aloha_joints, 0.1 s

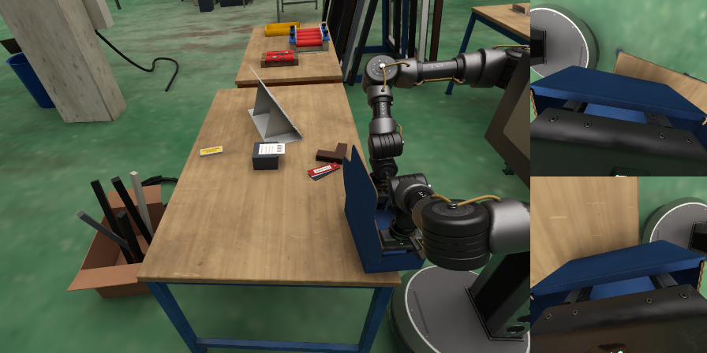R joints 90 8 -124 103 -60 -8 87, 448 -108 811, 2 -4 -100, -99 -10 -2, 84. L joints 84 11 -115 106 -69 -13 99, 427 105 809, 1 4 -100, 100 9 1, 79. Torso joints 755. Base. Camera 714 655 1633, 11 -75 -65, -99 -7 -9
[1.472, 0.193, -2.001, 1.847, -1.206, -0.220, 1.735, 0.72, 1.576, 0.147, -2.158, 1.805, -1.039, -0.142, 1.521, 0.76, 0.755, 0.000, 0.000, 0.000]

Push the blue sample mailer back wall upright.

[1.478, 0.192, -2.024, 1.930, -1.216, -0.395, 1.824, 1.00, 1.577, 0.178, -2.168, 1.895, -1.010, -0.334, 1.564, 1.00, 0.755, 0.000, 0.000, 0.000]
